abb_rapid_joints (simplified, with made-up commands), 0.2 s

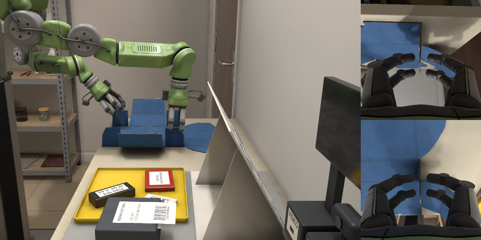R joints -9 21 45 21 37 -111 134, 585 -116 64, -8 0 -100, 1 -100 0, 22, tips 18 -19 131, 18 19 130, -18 19 130, -18 -19 131. L joints -36 -45 17 119 -10 -67 -28, 370 116 66, 69 1 -72, 0 100 0, 22, tips 19 19 131, 18 -19 131, -18 -19 131, -18 19 131. Torso joints 775. Base. Camera 574 -1304 456, 2 96 -29, 100 -2 1
T_ROB_R: MoveAbsJ [-8.8,20.9,45.3,20.5,36.9,-111.1,134.5], v10, fine, tool0;
T_ROB_R: g_MoveTo 22.0;
T_ROB_R: Set_thumb [18.3,-19.2,130.5];
T_ROB_R: Set_index [18.4,18.8,130.3];
T_ROB_R: Set_middle [-18.4,18.8,130.3];
T_ROB_R: Set_ring [-18.4,-18.9,130.6];
T_ROB_L: MoveAbsJ [-35.6,-44.8,17.5,118.9,-10.3,-67.5,-27.7], v10, fine, tool0;
T_ROB_L: g_MoveTo 21.8;
T_ROB_L: Set_thumb [18.8,19.2,130.8];
T_ROB_L: Set_index [18.4,-18.7,130.7];
T_ROB_L: Set_middle [-18.4,-18.6,130.7];
T_ROB_L: Set_ring [-18.4,18.8,130.7];
Set_torso [775.0];
Set_base [0.0,0.0,0.0];

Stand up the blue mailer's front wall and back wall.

T_ROB_R: MoveAbsJ [-8.7,33.4,31.7,14.0,36.0,-108.1,132.7], v300, fine, tool0;
T_ROB_R: g_MoveTo 22.3;
T_ROB_R: Set_thumb [18.3,-18.6,130.9];
T_ROB_R: Set_index [18.4,19.0,130.4];
T_ROB_R: Set_middle [-18.4,19.0,130.4];
T_ROB_R: Set_ring [-18.4,-19.2,130.7];
T_ROB_L: MoveAbsJ [-38.4,-43.0,14.1,114.9,-19.1,-61.5,-21.0], v150, fine, tool0;
T_ROB_L: g_MoveTo 21.7;
T_ROB_L: Set_index [18.4,-18.3,130.3];
T_ROB_L: Set_middle [-18.4,-18.3,130.3];
T_ROB_L: Set_ring [-18.4,18.3,130.6];
